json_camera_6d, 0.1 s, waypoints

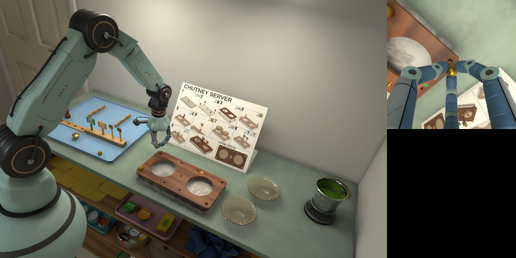R -152 63 1193, -8 82 56, 30 -52 80, 13, tips 0 -14 146, 13 8 146, -13 7 146. Base. Camera 831, 7 -82 -56
{"arm": {"position": [-0.152, 0.063, 1.193], "rotation": [-0.952, -0.233, 0.201, 0.296, -0.518, 0.802], "gripper": 0.013, "thumb": [0.000, -0.014, 0.146], "index": [0.013, 0.008, 0.146], "middle": [-0.013, 0.007, 0.146]}, "base": [0.000, 0.000, 0.000]}

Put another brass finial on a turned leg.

{"arm": {"position": [-0.137, 0.070, 1.196], "rotation": [-0.948, -0.239, 0.212, 0.309, -0.516, 0.799], "gripper": 0.001, "thumb": [0.000, -0.004, 0.141], "index": [0.000, 0.000, 0.138], "middle": [-0.001, 0.000, 0.139]}, "base": [0.000, 0.000, 0.001]}
